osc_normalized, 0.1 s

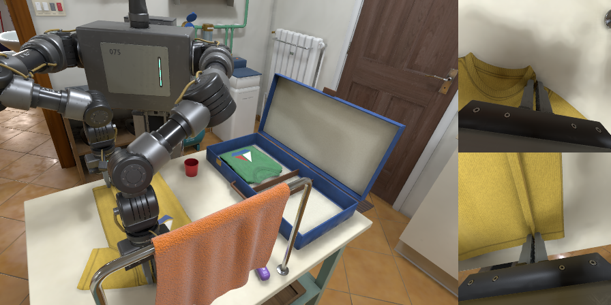R 323 -75 15, 0 0 -100, 55 -83 0, 4. L 656 145 16, 15 10 -98, 55 -83 0, 7. Base. Camera 1030 282 624, -84 5 -54, 1 100 7

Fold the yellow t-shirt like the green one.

[0.000, 0.000, 0.000, 0.000, 0.000, 0.000, 0.95, 0.000, 0.000, 0.000, 0.000, 0.000, 0.000, 0.87, 0.000, 0.000, 0.000]
